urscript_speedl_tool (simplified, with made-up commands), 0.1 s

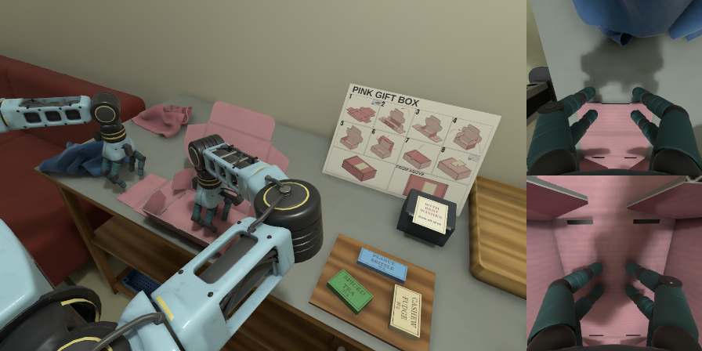R -103 596 539, 0 100 0, -48 0 -88, 29, tips 19 -23 131, 19 23 131, -19 23 131, -19 -23 131. L -380 578 687, 1 100 0, 47 0 88, 48, tips 19 32 131, 19 -33 131, -19 -32 131, -19 32 131. Base. Camera 614, 3 63 78, 100 -5 0

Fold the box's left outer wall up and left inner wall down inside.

right: speedl(in_tool([0.000, 0.000, 0.000, 0.00, 0.00, 0.00]), a=5)
right: rq_move(176)
right: set_thumb([0.000, 0.000, 0.000])
right: set_index([0.000, 0.000, 0.000])
right: set_middle([0.000, 0.000, 0.000])
right: set_ring([0.000, 0.000, 0.000])
left: speedl(in_tool([0.016, 0.004, 0.000, -0.02, 0.02, 0.00]), a=5)
left: rq_move(178)
left: set_thumb([0.000, -0.012, -0.005])
left: set_index([0.000, 0.013, -0.005])
left: set_middle([0.000, 0.024, -0.005])
left: set_ring([0.000, -0.011, -0.005])
set_base([0.000, 0.000, 0.00])
